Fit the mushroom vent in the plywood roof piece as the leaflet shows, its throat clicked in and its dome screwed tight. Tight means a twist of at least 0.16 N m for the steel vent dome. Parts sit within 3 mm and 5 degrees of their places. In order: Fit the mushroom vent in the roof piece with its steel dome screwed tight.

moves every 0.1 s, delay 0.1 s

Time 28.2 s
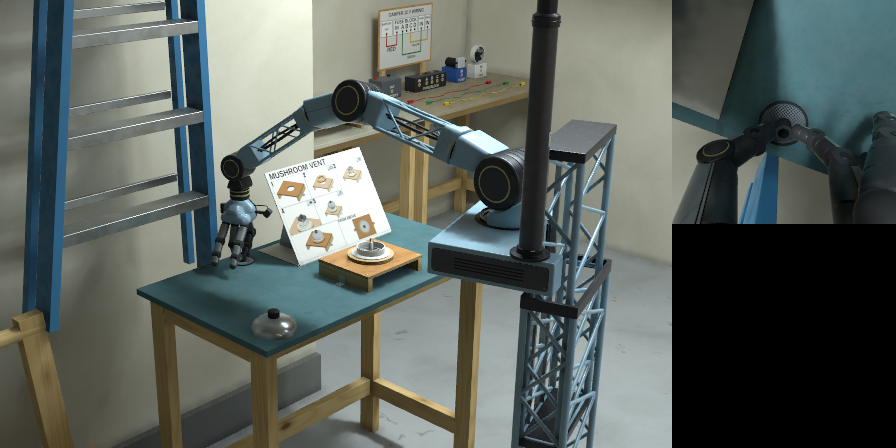C519 R425770946500600500463500407018t500478675i530615665m500519677r470616664e513644898

R500489500i500492505r500492505
R500487500i500492505r500492505
R501488500i500492505r500492505
R501492500i500494503r500492505
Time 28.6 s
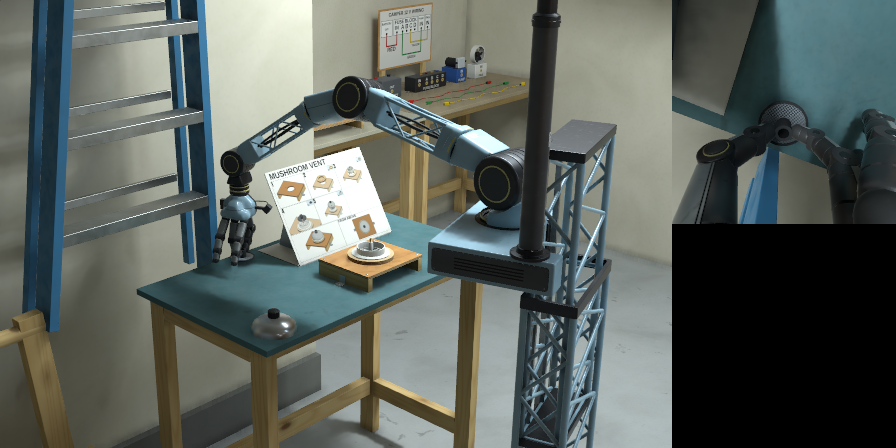C519 R425766946500600500463500407018t500478675i530606671m500519677r470606670e513641898

Rr500491504
hold
Ri500497501r500496502
hold
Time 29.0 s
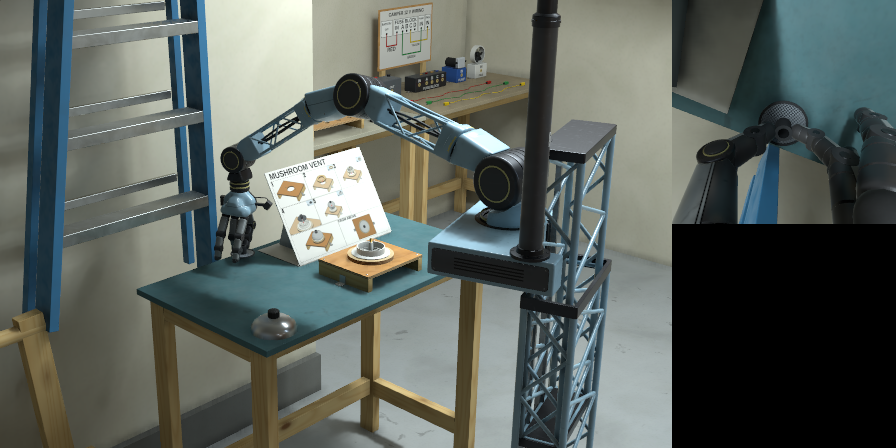C519 R425764946500600500463500407018t500478675i530599675m500519677r470595676e514639898

R501499495i500496502
R504498486
R511494475
R519491464
R527487460
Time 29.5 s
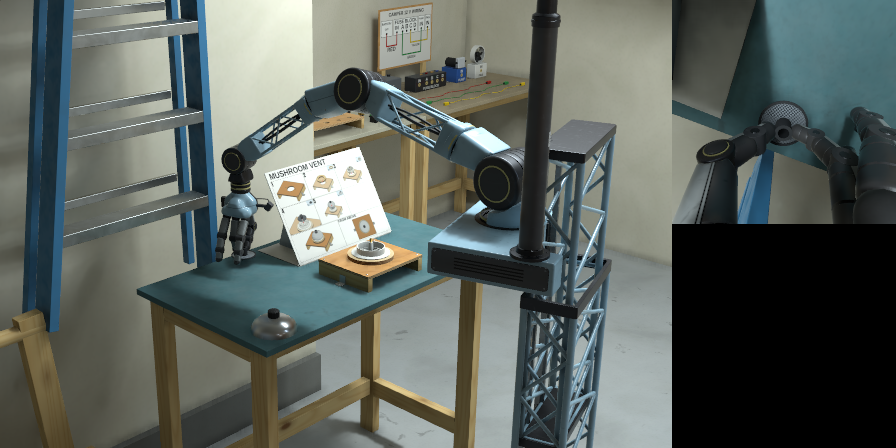C519 R427763941500600500463500407018t500478675i530595676m500519677r470595676e515633896

R534485461
R539484466
R542483470
R544483474
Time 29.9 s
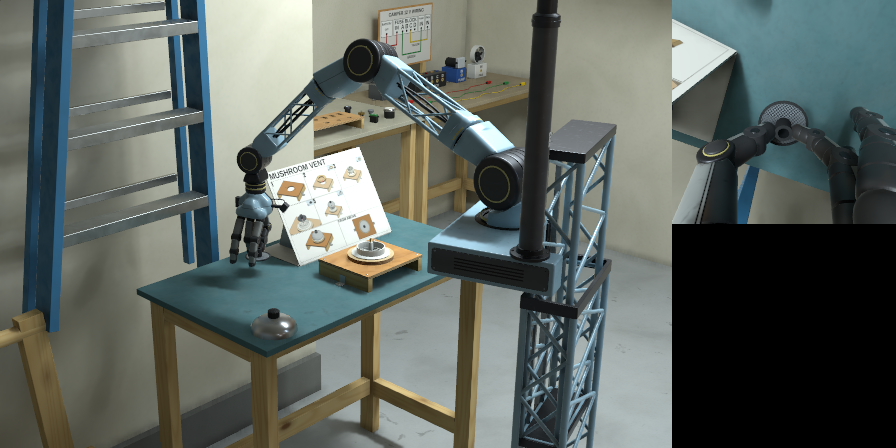C519 R441757924499600501463501407018t500478675i530595677m500519677r470595676e522613891

R546482478
R548483482
R549483485
R549484488
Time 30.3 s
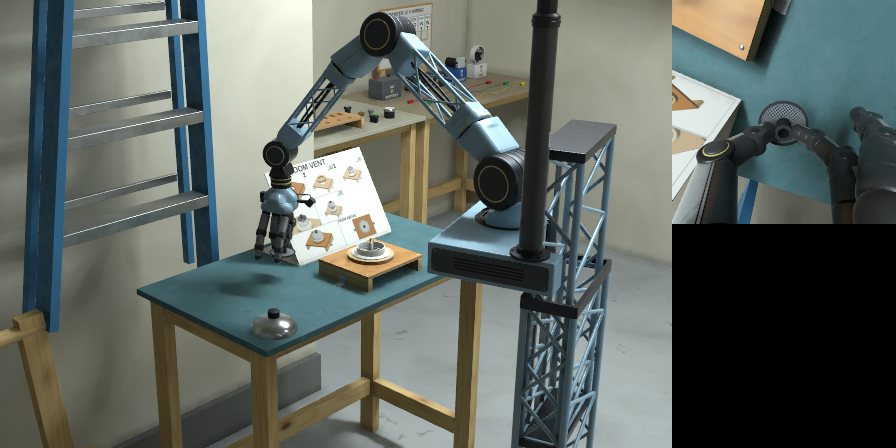C519 R460750915499600501463500407018t500478675i530595677m500519677r470595676e533595886

R550484492
R552485495
R552487499
R553489504
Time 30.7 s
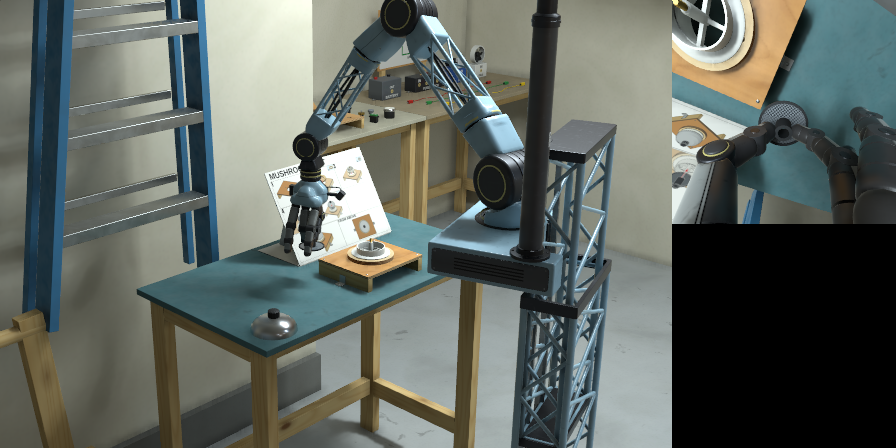C519 R482743910499600501463500407018t500478675i530595677m500519677r470595676e546582883

R553491508
R551493513
R549496519
R544500523
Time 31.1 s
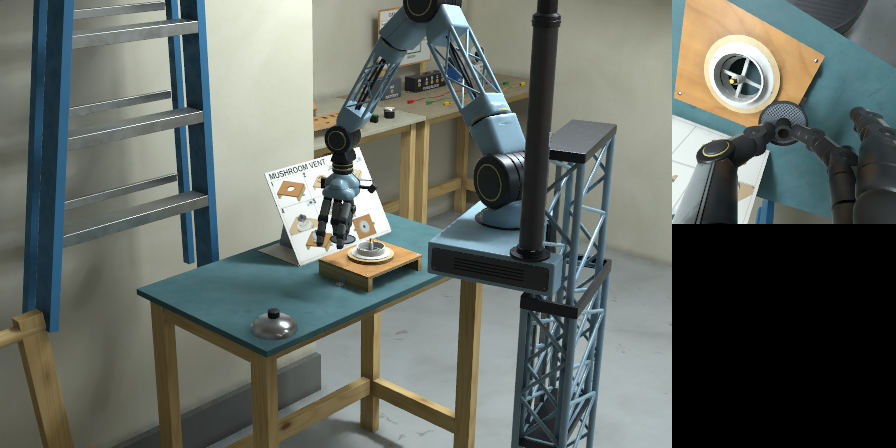C519 R504739913500600500463500407018t500478675i530595677m500519677r470595676e560574882

R536503524
R525505521
R516505516
R508503510
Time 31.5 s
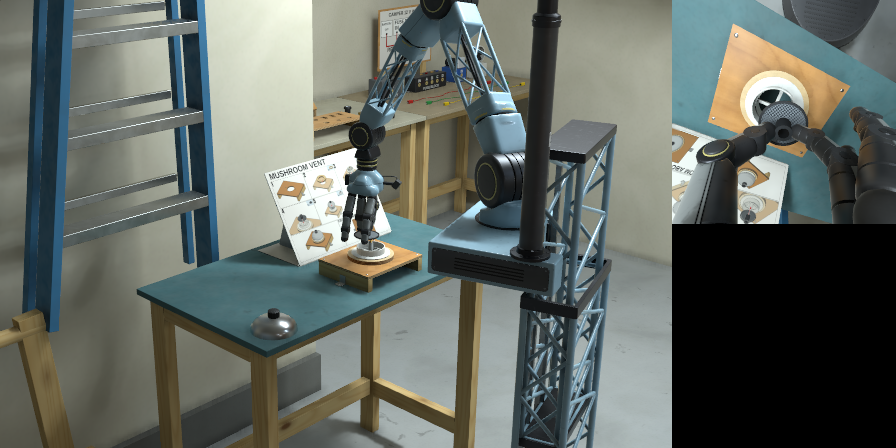C519 R520740923500600500463500407018t500478675i530595677m500519677r470595676e570574887

hold
hold
R500500500
hold
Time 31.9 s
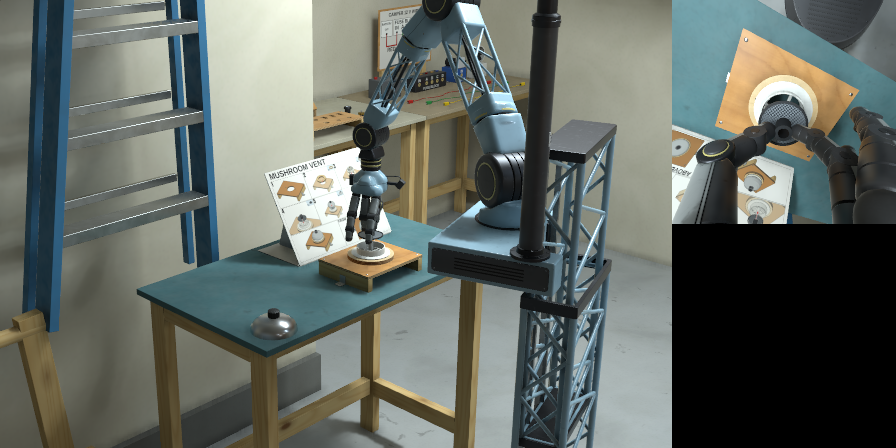C519 R522741925500600500463500407018t500478675i530595677m500519677r470595676e571575889

R501501500
R500504500
R500507500
R501509500
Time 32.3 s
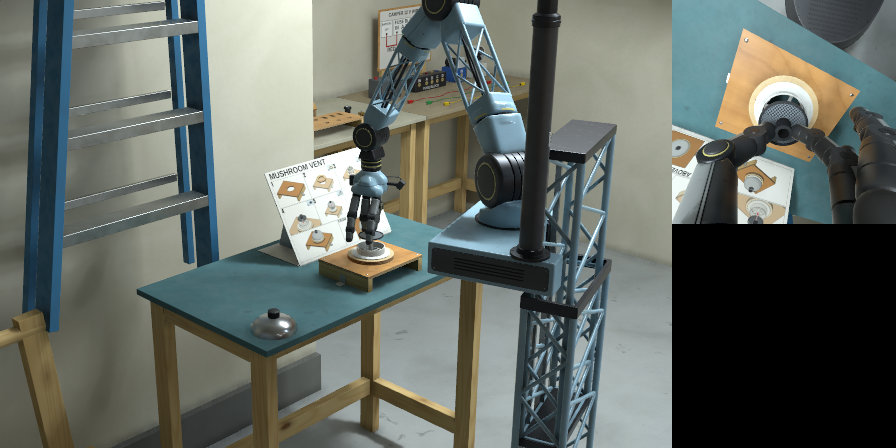C519 R522742926500600500463500407018t500478675i530595677m500519677r470595676e571575889

R501509500
R500509500
R499509500
R500510500
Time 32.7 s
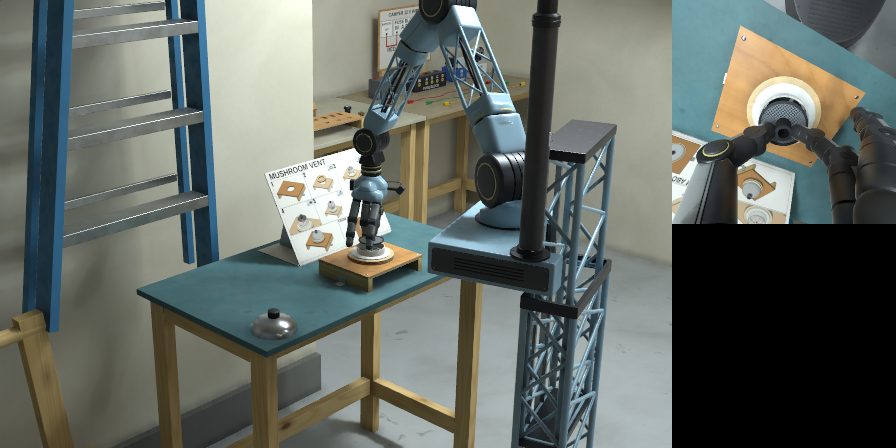C519 R523746926500600500463500407018t500478675i530595677m500519677r470595676e569577891

R500510500
R500510500
R500509500
R501509500
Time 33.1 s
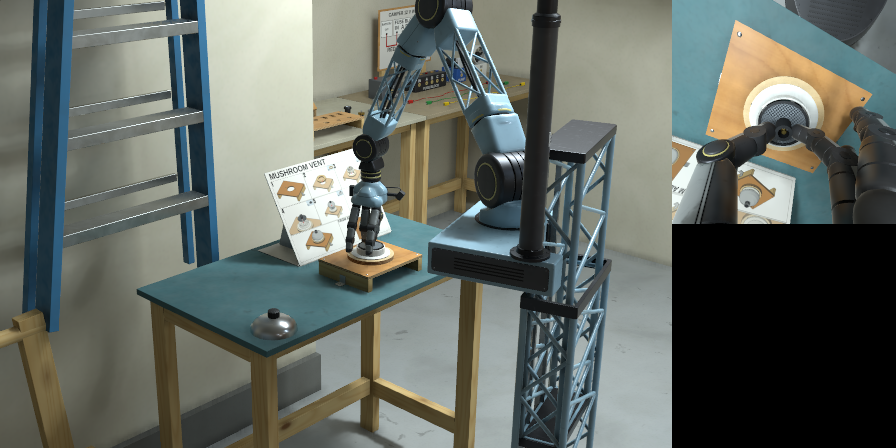C519 R522750926500600500463500407018t500478675i530595677m500519677r470595676e567580893

R501508500
R500507500
R500504500
hold
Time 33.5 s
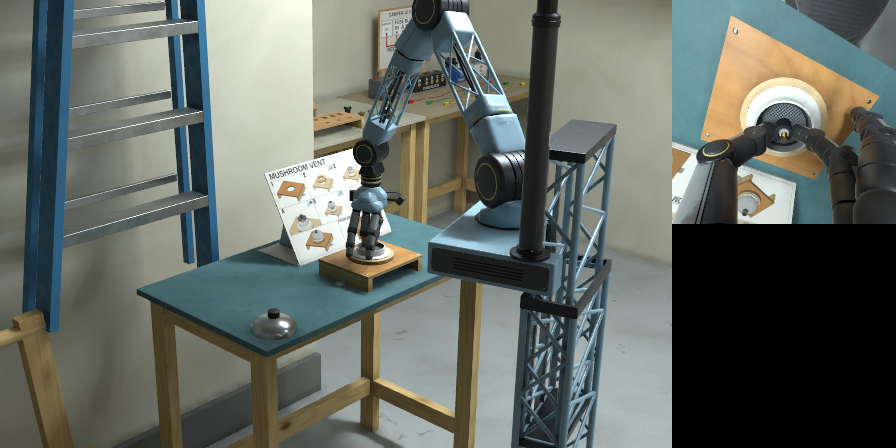C519 R523754926500600500463500407018t500478675i530595677m500519677r470595676e565582895

hold
R500501500t500505498m500492497
Rt500501500m500499500
Rt500499500m500501500
R500500500
R500497500t500499500m500501500
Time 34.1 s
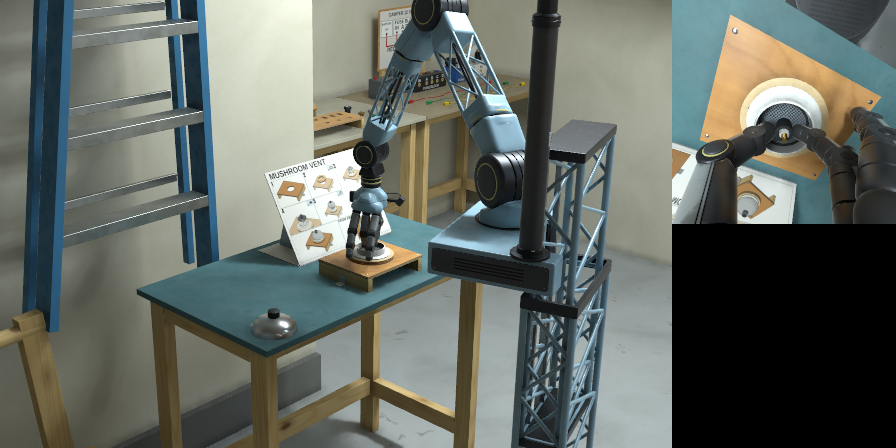C519 R523754926500600500463500407021t500477675i530595677m500521678r470595676e565582895

R500492500t500498500
R500485499t500495500m500504500
R500480499t500496500
R500481500t500498500i500509496m500504500r500508496
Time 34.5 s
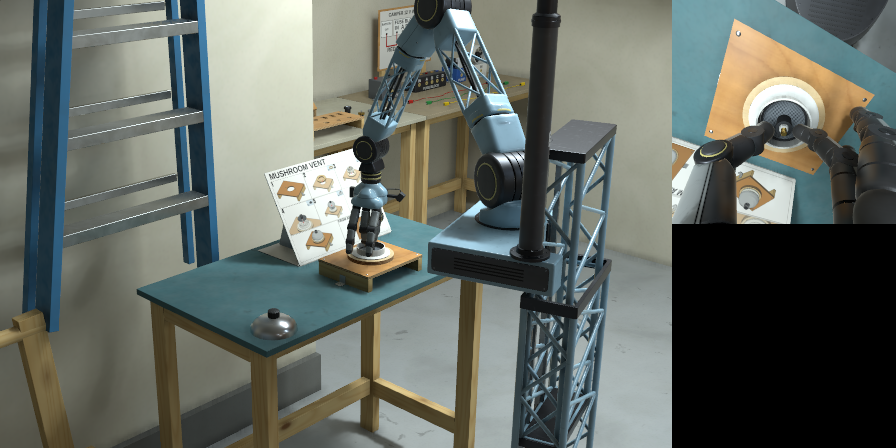C519 R523750925500600500463500407026t500474676i530595677m500523678r470595676e567580893

R500484501t500499500i500517491r500517491
R500491500i500517490r500520488
Rt500499500i500513491r500519487
Ri500511492
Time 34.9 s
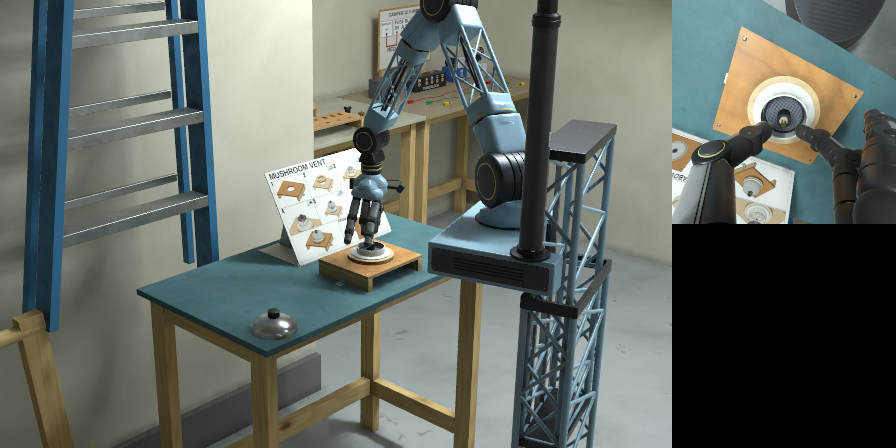C519 R523744925500600500463500407030t500472676i530611668m500526678r470613667e570576890

Ri500511491r500508493
R499499499t500498500i500508493m500502500r500504496
R495494493t500495500i500504496m500506500r500503497
R490489485t500492500i500503497m500508500
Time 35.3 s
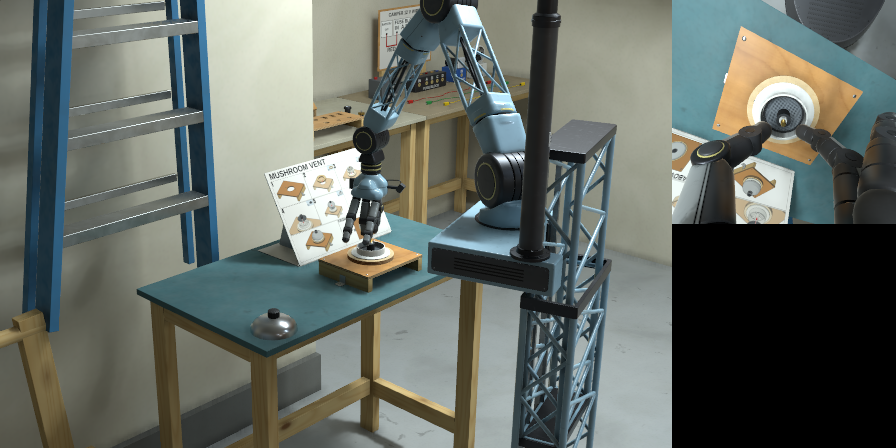C519 R522744925500600500463500407033t500471676i530620661m500527678r470623659e570576890

R482487473i500503497
R475488463r500501499e484488475
R471492457500500500500i500503497e479490474
R470496455i500506494
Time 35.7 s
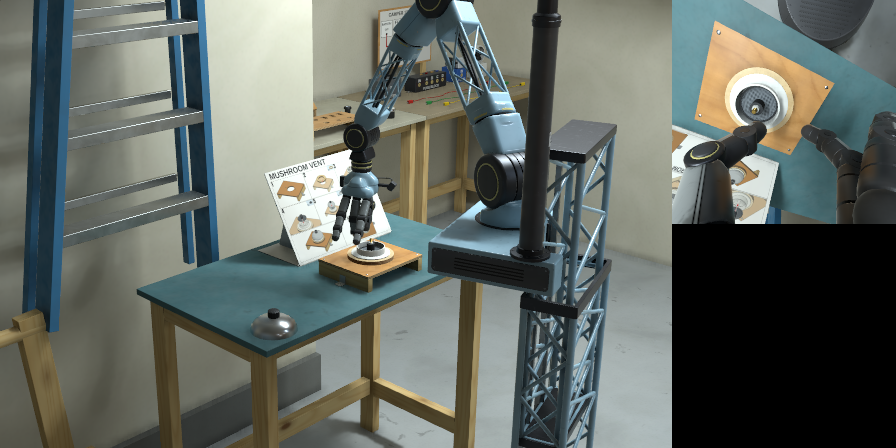C519 R514739913500600500463500407047t500464676i530618663m500534678r470624657e566572882

R471500455
R470503455
R469505455
R470506454
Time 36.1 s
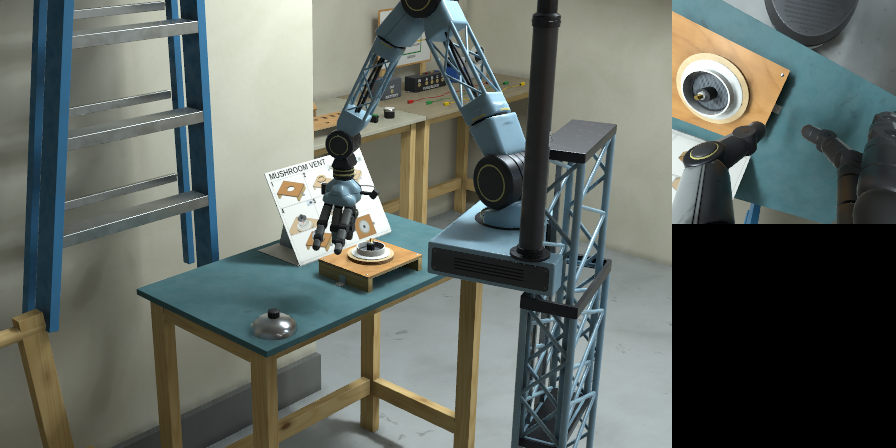C519 R501739893500600500463500407047t500463676i530619662m500534678r470625657e556570873

R471508455
R471509455
R470510456
R470510456
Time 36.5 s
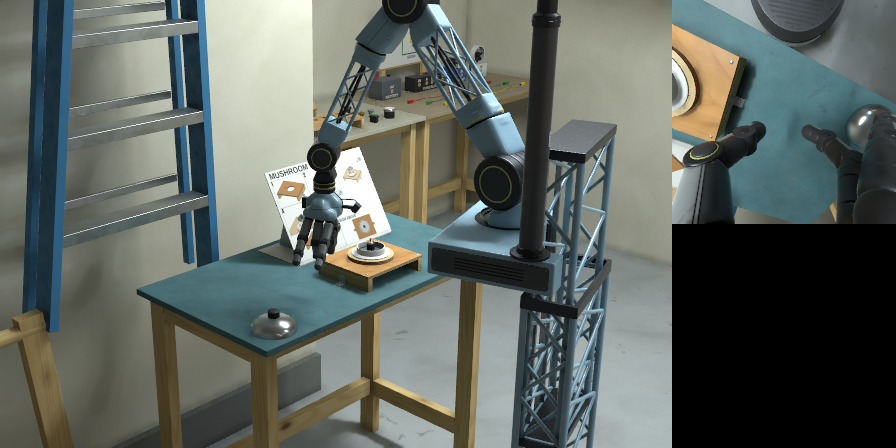C519 R488743874500600500463500407047t500463676i530619662m500534678r470625657e544572864

R471511456
R471511456
R471512456
R471512456
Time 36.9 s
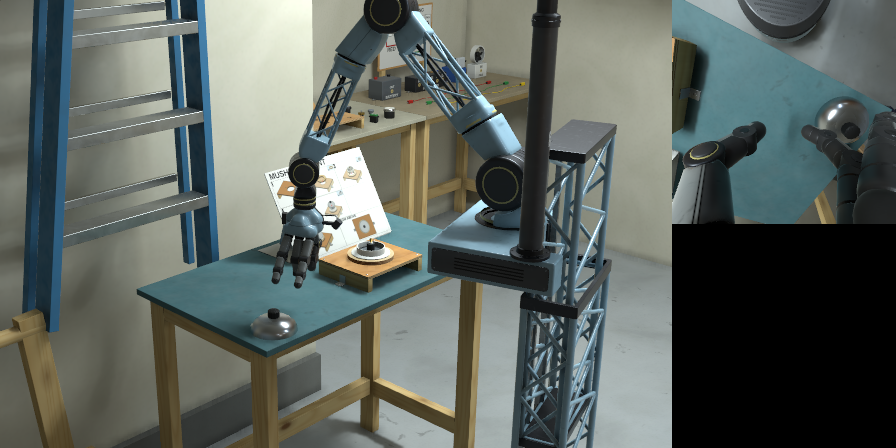C519 R475747855500600500463500407047t500463676i530619662m500534678r470625657e531576854

R471513456
R471513458
R475511462
R479509468
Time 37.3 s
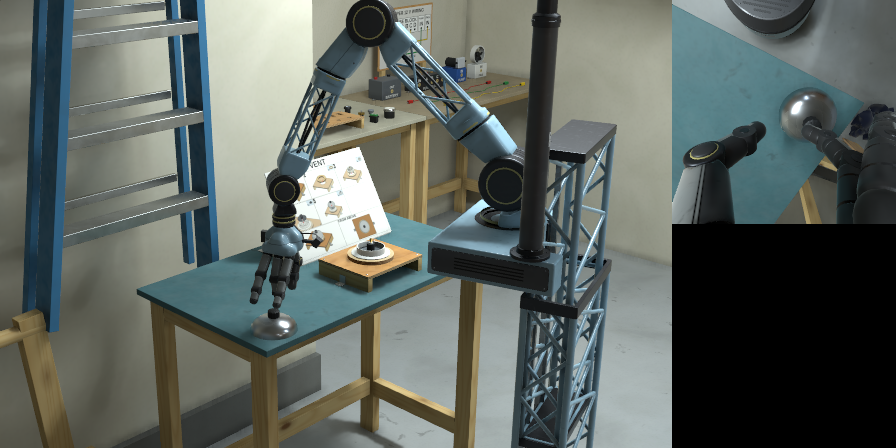C519 R463753836500600500463500407047t500463676i530619662m500534678r470625657e520582844

R485507476
R490504485
R495502493
R499500498
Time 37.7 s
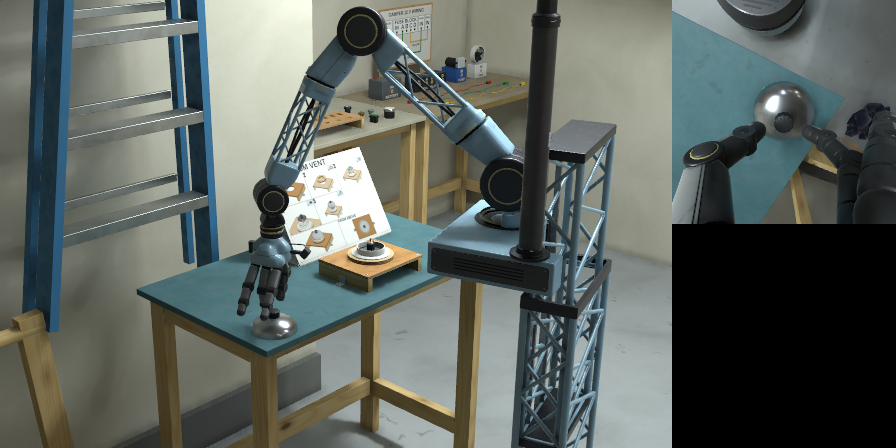C519 R457756827500600500463500407047t500463676i530619662m500534678r470625657e514586837

hold
hold
R499506501
R498512502
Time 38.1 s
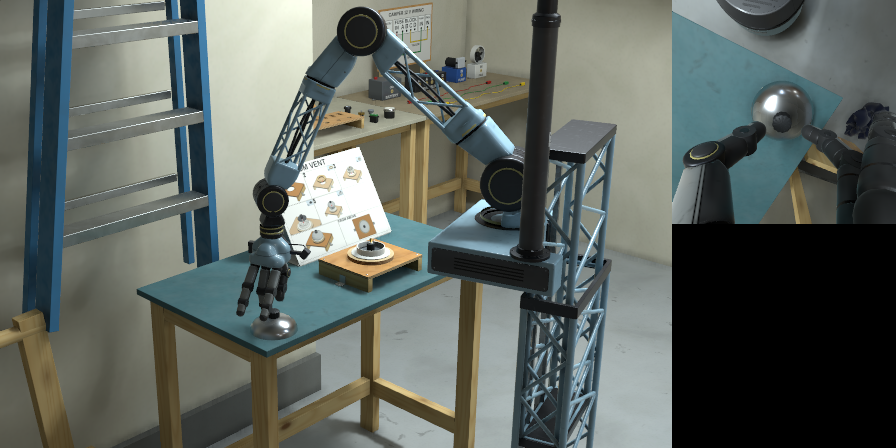C519 R457756827500600500463500407047t500463676i530619662m500534678r470625657e513587837

R498515501i500503497
R499514501
R500511500i500503497
R500507500i500503497
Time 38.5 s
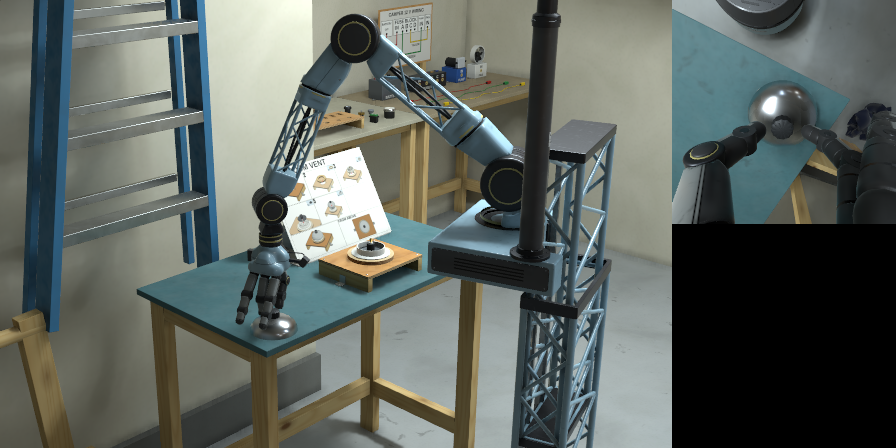C519 R456762828500600500463500407047t500463676i530617663m500534678r470625657e510591837

R500503500
Ri500505496
hold
hold
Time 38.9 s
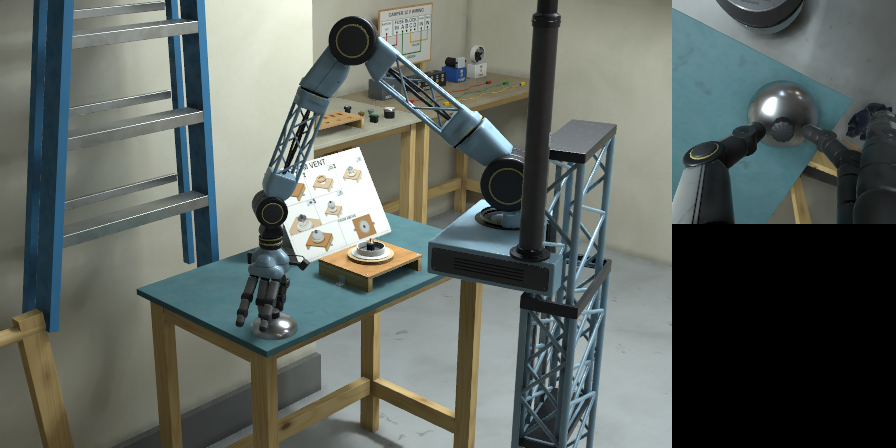C519 R456763828500600500463500407047t500463676i530617664m500534678r470625657e509592837

Rt500503500i500506494m500497500
Rt500507500m500493500
Rt500510500m500490500
Rt500511500m500489500
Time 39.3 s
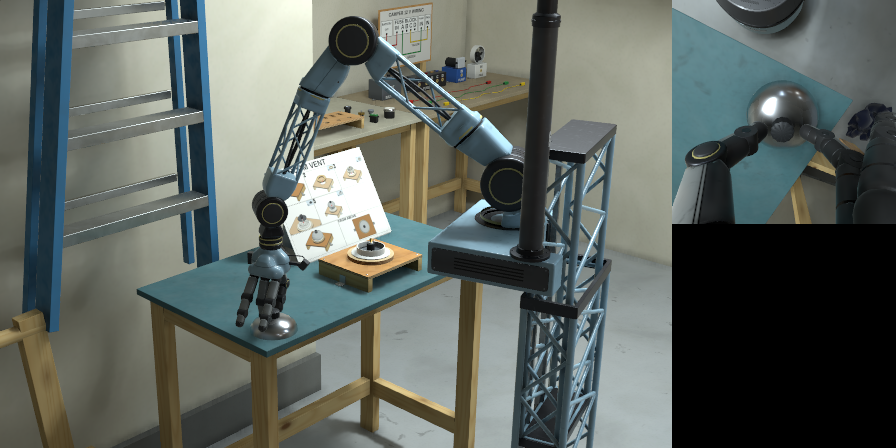C519 R456763828500600500463500407039t500467676i530620661m500530678r470625657e509592837

Rt500502499i500504496m500496499r500499501
Rt500505498i500502498m500492497r500495504
Rt500509496i500499501m500485494r500493506
Rt500512496i500496503m500483493r500492506
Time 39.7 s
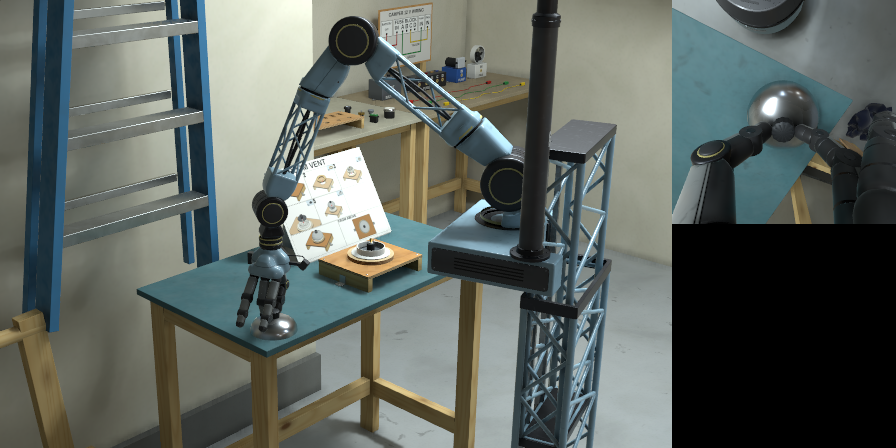C519 R456763828500600500463500407027t500473675i530618663m500523677r470622659e509592837

R500498500i500494504m500484494r500492506
R500496500t500512496i500494504m500483494r500492506
R500493500i500497502r500492505
R501489500r500492505
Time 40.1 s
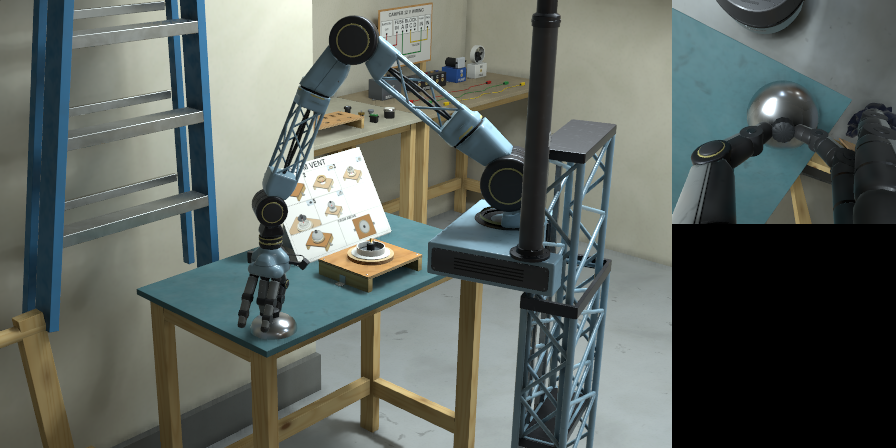C519 R456762827500600500463500407025t500474675i530607671m500522677r470612666e509592837

R501487500t500512497i500502498r500492505
R500487500r500492505
R500491501i500503498r500492504
Rr500491504
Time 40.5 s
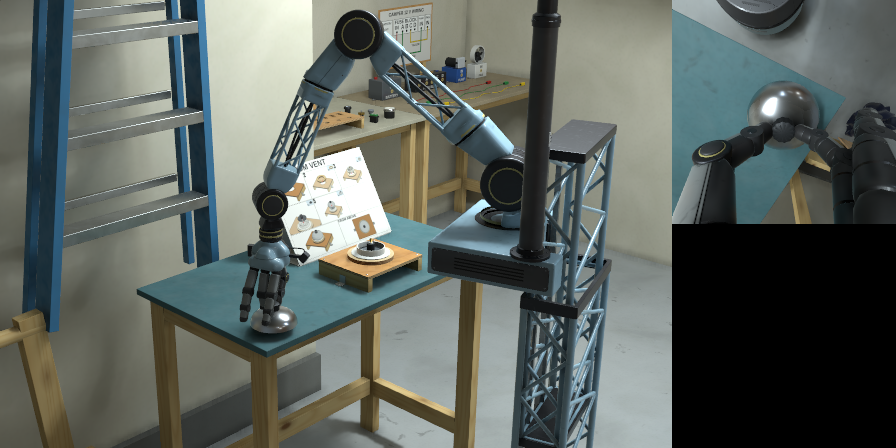C519 R456757827500600500463500407025t500474675i530603673m500523677r470603672e512588837

hold
hold
R505496508500498500500
R512492518500495500500
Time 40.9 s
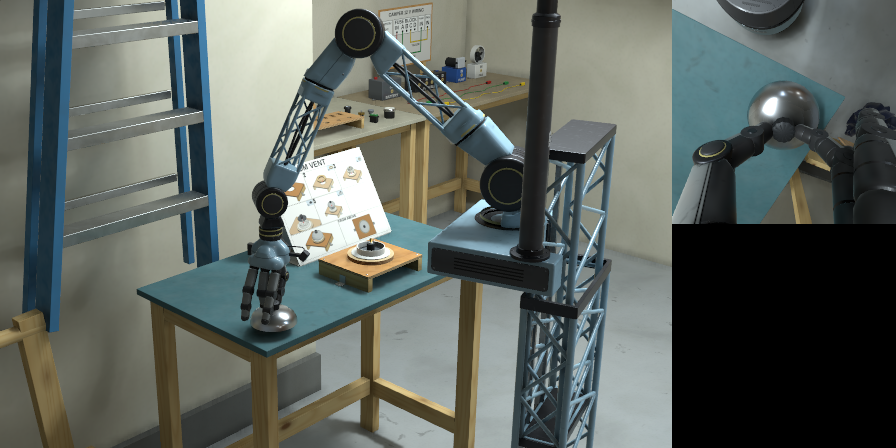C519 R456757828500600500463500407025t500474675i530605672m500523677r470595675e512588838

R520487530500491500500e518487518
R527484538500488500500
R529481542500487500500
R530481544500488500500
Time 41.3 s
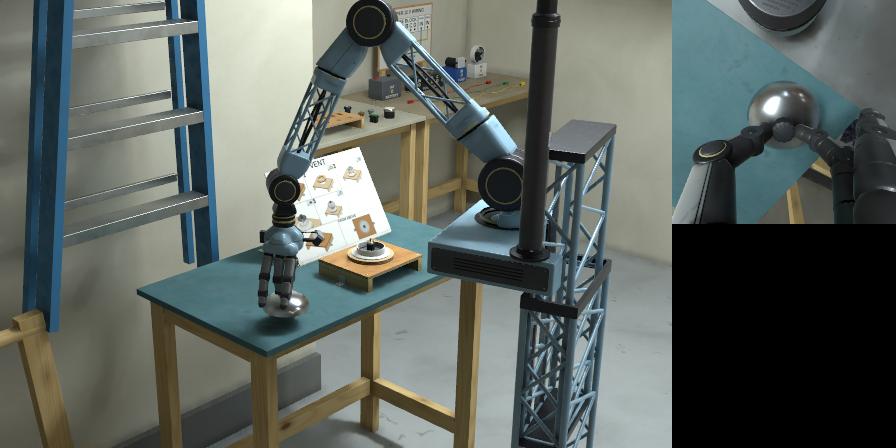C519 R465751841499600500477500403025t500474675i530605672m500523677r470595676e520582845

R529481544500488499500
R529481543500487499500
R530481543500487500500
R530481543500488500500
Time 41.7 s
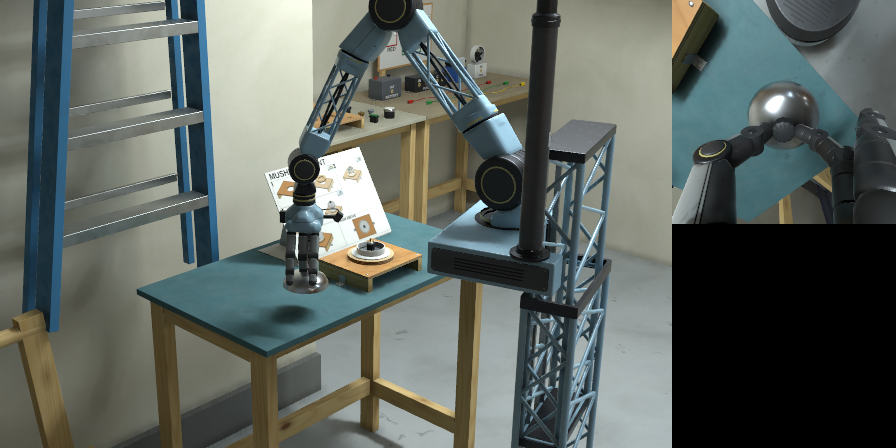C519 R478743860500600500496500400025t500474675i530605672m500523677r470595676e535576858

R529482543500488499500
R528484543500488499500
R529485543500488500500
R530486544500488500500
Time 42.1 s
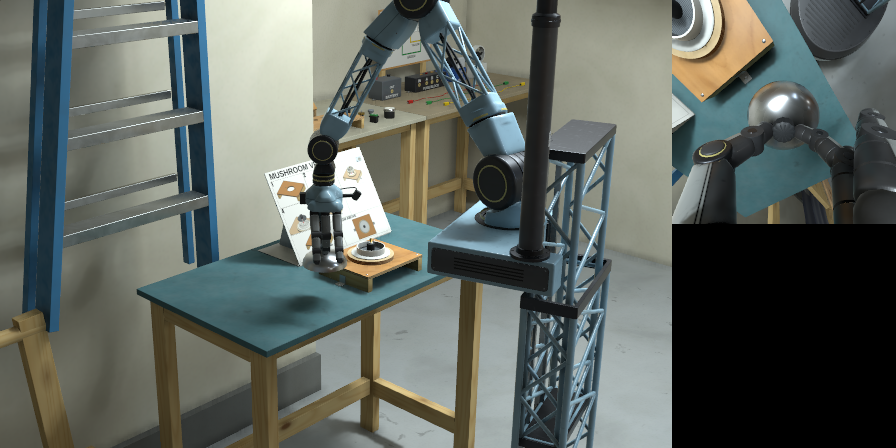C519 R491736879500600500515500401025t500474675i530605672m500523677r470595676e551571869

R531488544500488500500
R530489545500488500500
R531491546500488500500
R531494546500488500500
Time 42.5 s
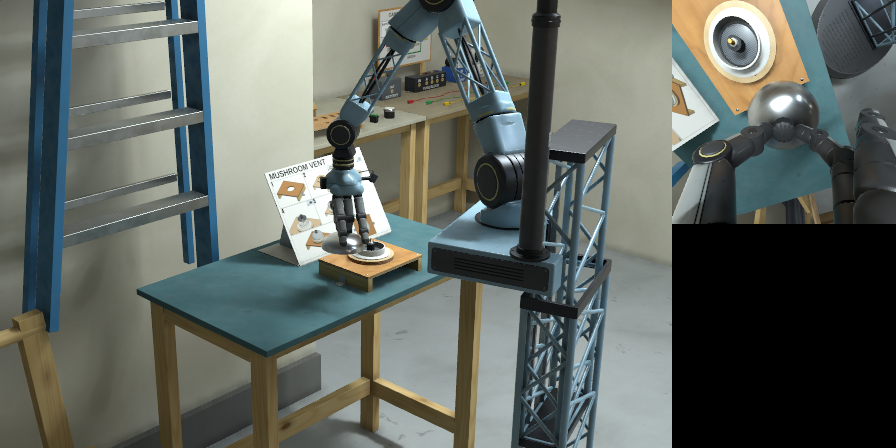C519 R504731898500600500533500406025t500474675i530605672m500523677r470595676e567568877

R531500545500488500500
R530505545500488500500
R527511539500488500500
R522516532501488500500
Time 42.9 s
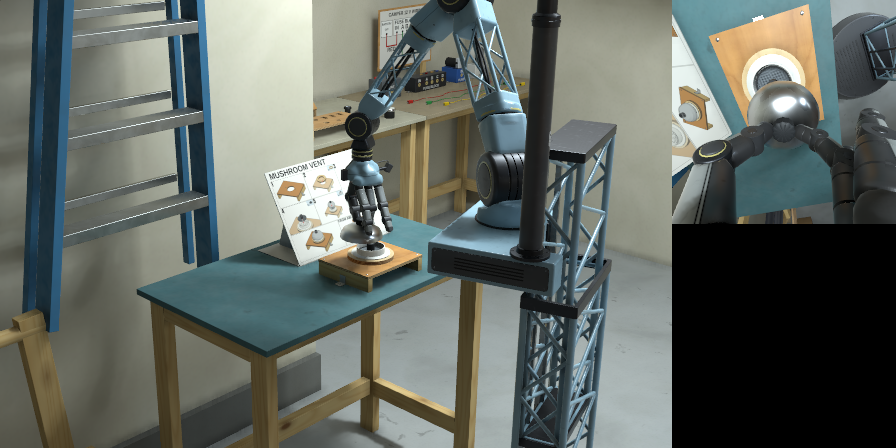C519 R517732917500600499550500413025t500474675i530605672m500523677r470595676e580571887

R514516521501490500500
R508513512501492500500
R504507505
hold
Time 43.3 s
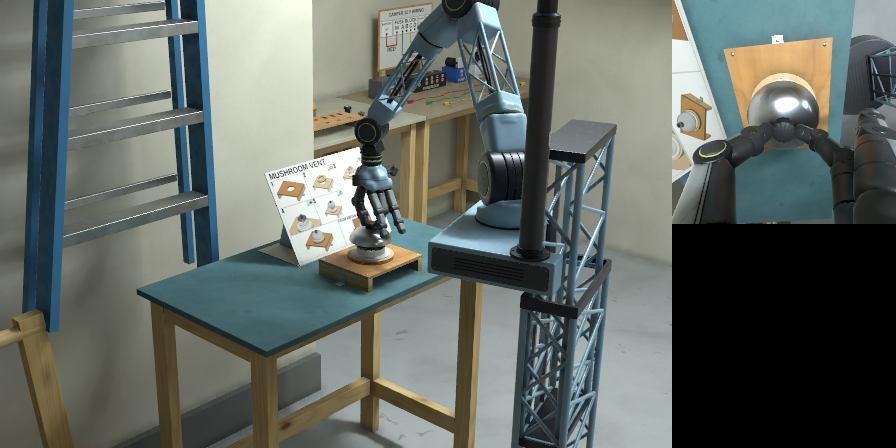C519 R523738925500600500562500421025t500474675i530605672m500523677r470595676e585576895

hold
hold
R499502500
R499505499
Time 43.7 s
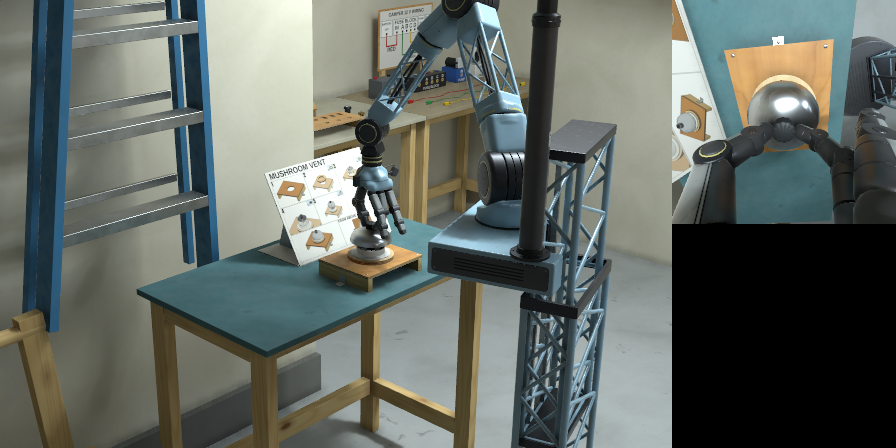C519 R523738925500600500561500421025t500474675i530605672m500523677r470595676e585576895

R499506499
R499505500
R500505500
R500505500
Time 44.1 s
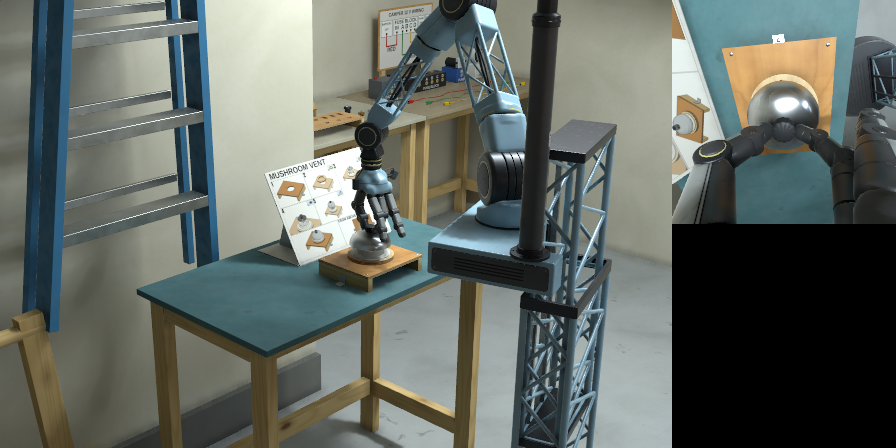C519 R522741925500600500562500421025t500474675i530605672m500523677r470595676e583578896

R500505500
R500504500
hold
R499502500
hold
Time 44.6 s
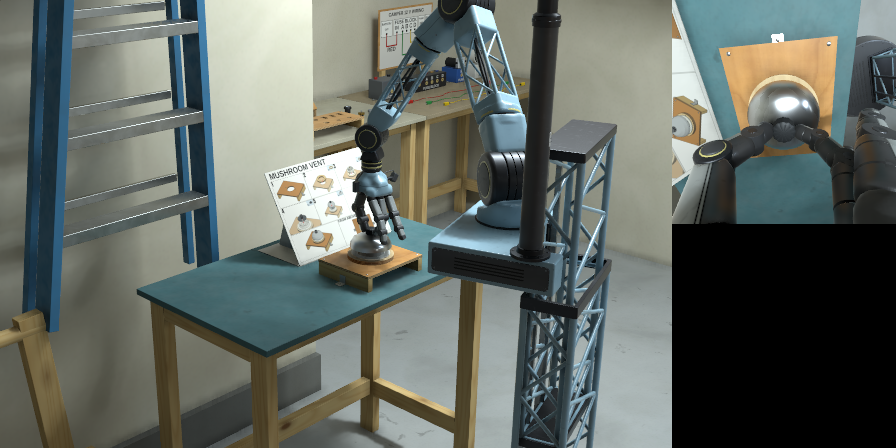C519 R523742925500600500561500421025t500474675i530605672m500523677r470595676e582579897

hold
R500501500500512500500
R500501500500526500500
R500501500500539500500
R500501500500547500500
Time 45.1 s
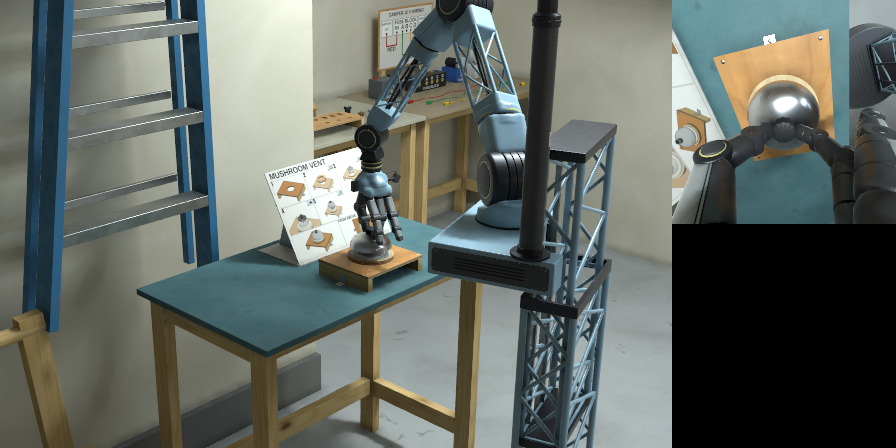C519 R523742925500600500546500411025t500474675i530605672m500523677r470595676e580578896

R500501501500550499500e475494483
R500501501500551499500
R500501501501551499500
R500501501501551500500
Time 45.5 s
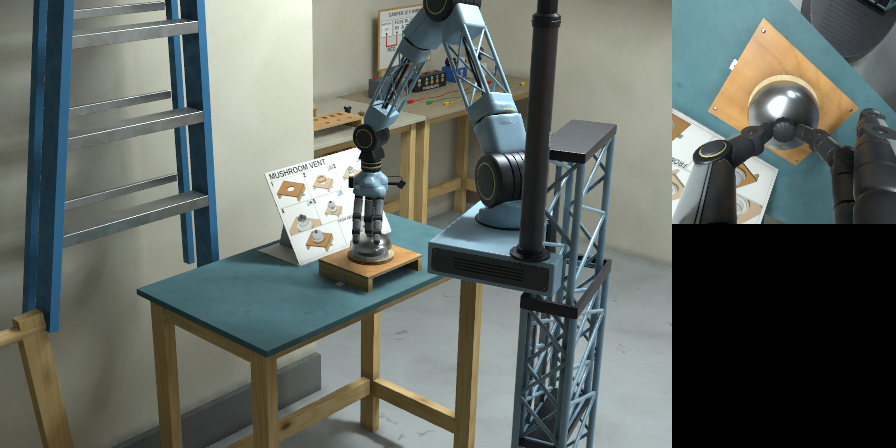C519 R522742926500600500476500403025t500474675i530605672m500523677r470595676e571575889

R501501501500550500500
R501501501500550500500
R501501501500551499500
R501501501500551499500
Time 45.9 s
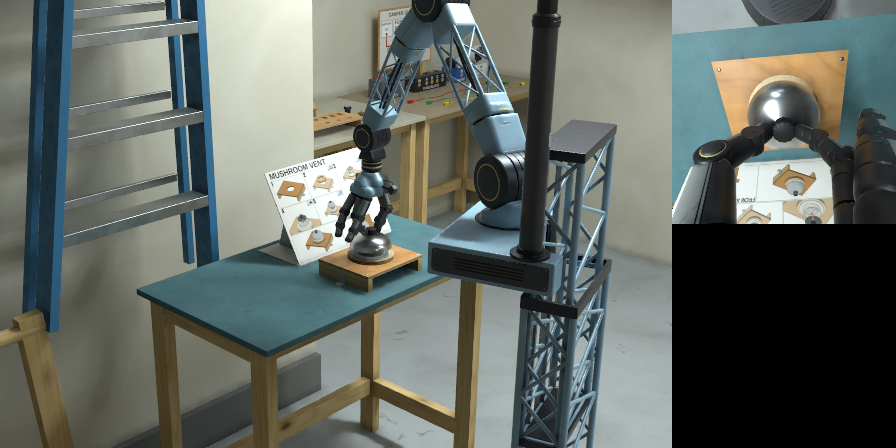C519 R522742926499600500416499445025t500474675i530605672m500523677r470595676e563574883

R501501500500551499500
R501501500500551499500
R501501500500550499500
R501501500500550500500
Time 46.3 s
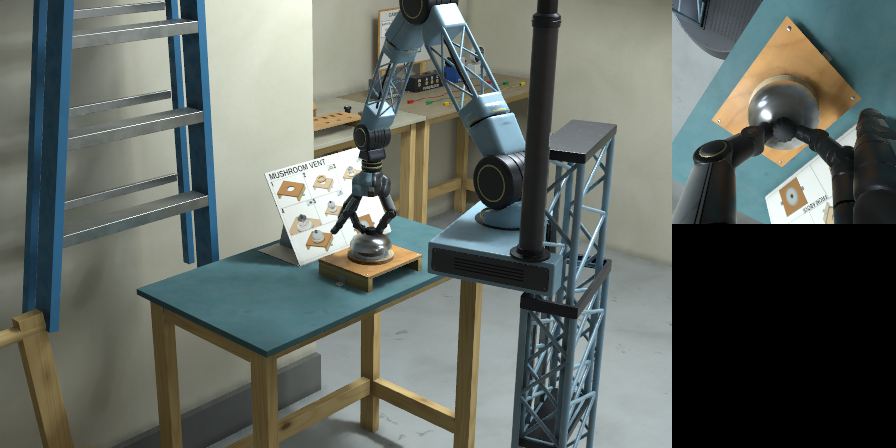C519 R523742926500600500402500519025t500474675i530605672m500523677r470595676e555574878

R501501500501551500500
R501501500500551499500
R501501500500550499500
R501501500500549499500e476505484
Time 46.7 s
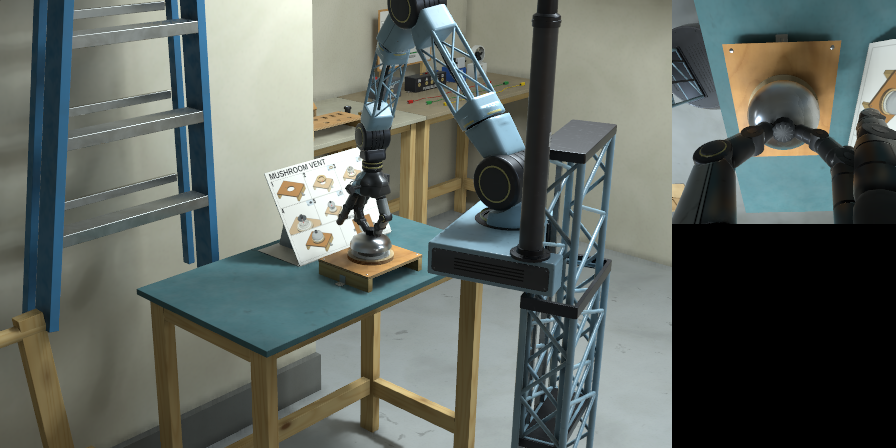C519 R523742926500600500441500581025t500474675i530605672m500523677r470595676e547574872

R501501500500542500500
R501501500500532500500
R501501500500518500500
hold
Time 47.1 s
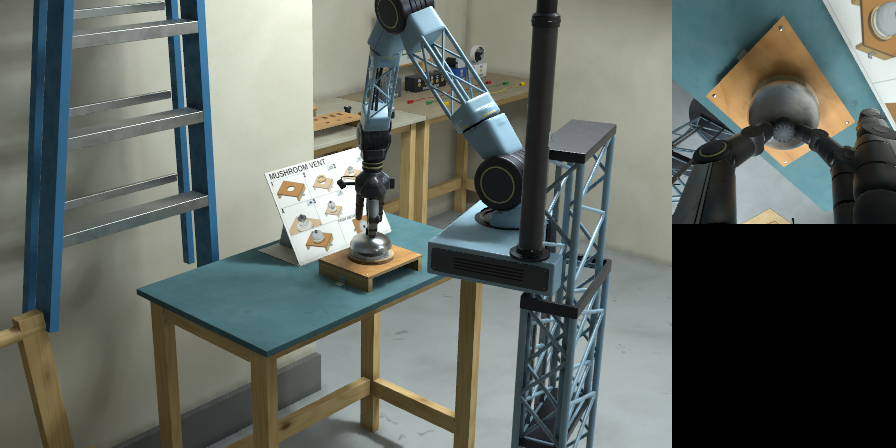C519 R523742926499600500499500600025t500474675i530605672m500523677r470595676e540576866

R500501500500501499500
hold
R501501500500499500500
hold
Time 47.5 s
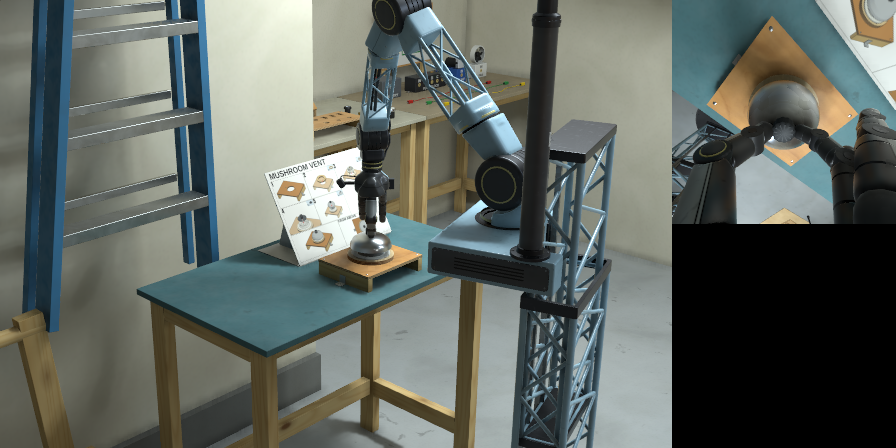C519 R523742925500600500506500600025t500474675i530605672m500523677r470595676e538576865

hold
R501501500500512500500
R501501499500526500500
R501501499500538500500
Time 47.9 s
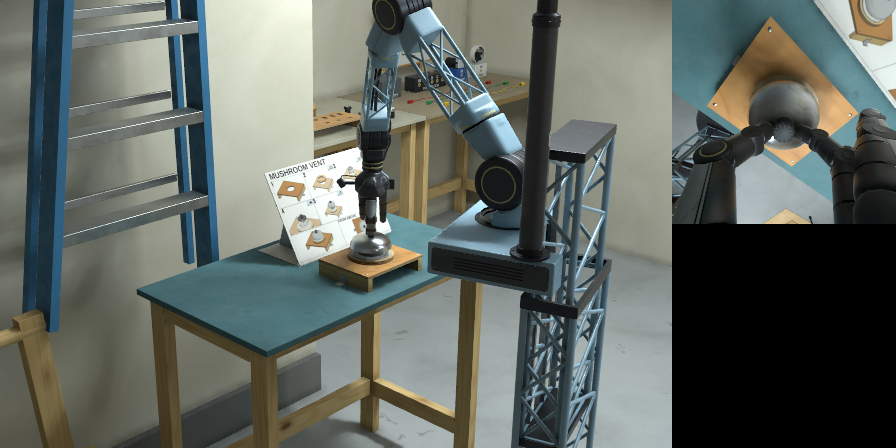C519 R523742925500600500512500599025t500474675i530605672m500523677r470595676e538576865

R501501499500545500500
R500501498500549500500
R500501498500550499500
R500501499500549499500e474514481
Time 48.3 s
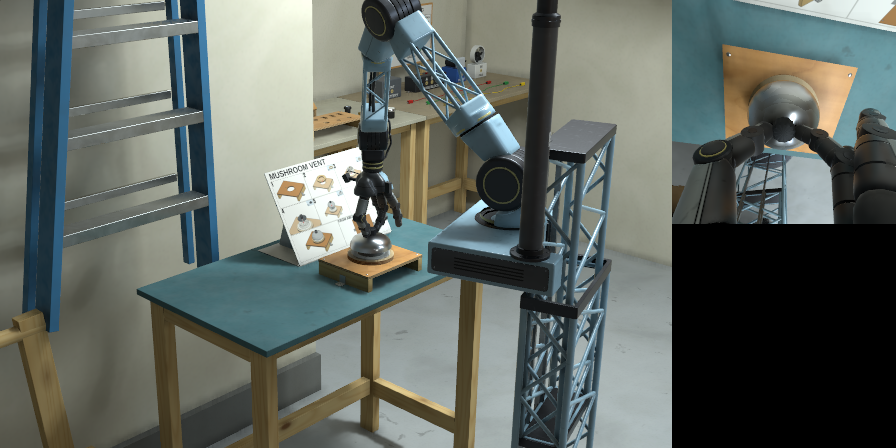C519 R523743925499600500569500572025t500474675i530605672m500523677r470595676e531579859

R500501499500549500500
R500501499500549500500
R500501499500548500500
R499501499500547500500t500512495m500484495r500499501
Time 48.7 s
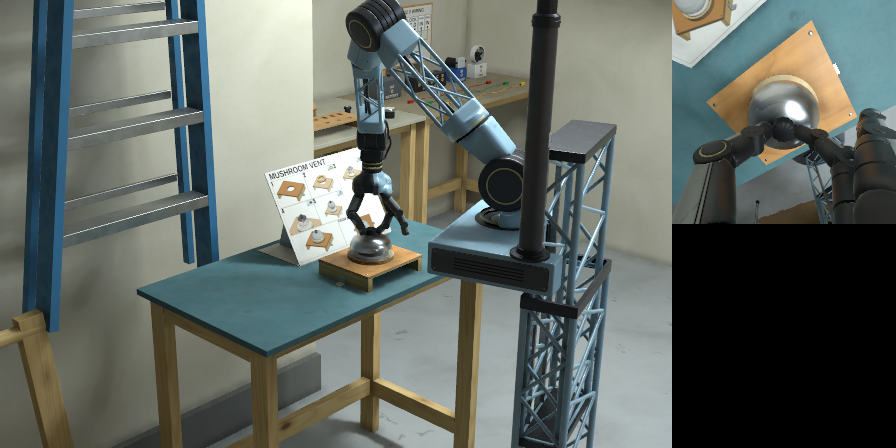C519 R523743925500600500600500507025t500474675i530605672m500522677r470595676e521584852

R499501499500547500500
R499501500500546500500e477518484
R499501500501545500500
R499501500501545500500
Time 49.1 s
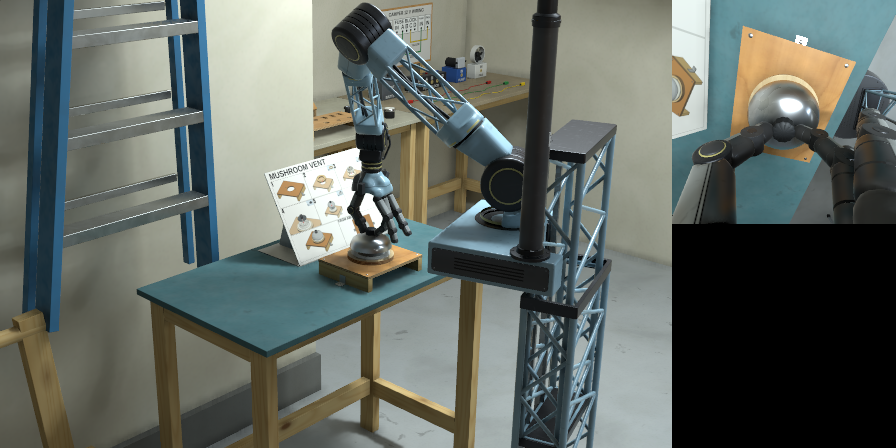C519 R523743925500600500580500440025t500474675i530605672m500523677r470594676e512591845

R500501500500545500500
R500501501500542500500
R500501501500536500500
R500501500501525500500e490512493
